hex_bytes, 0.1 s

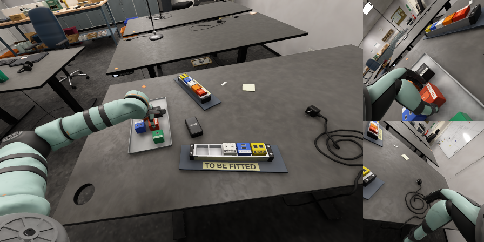R 389 321 134, 0 100 0, 42 0 91, 81, tips 13 -10 103, 18 89 104, 3 90 105. L -187 457 442, 0 100 0, 19 0 -98, 50, tips 13 -8 105, 17 -71 106, 4 -69 106. Base. Camera 501, -10 73 68, 99 13 0

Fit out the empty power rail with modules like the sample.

8008008008008008000008008008008008008008008008008027FD80D8008008007A28017E880080081D800800819800800800800
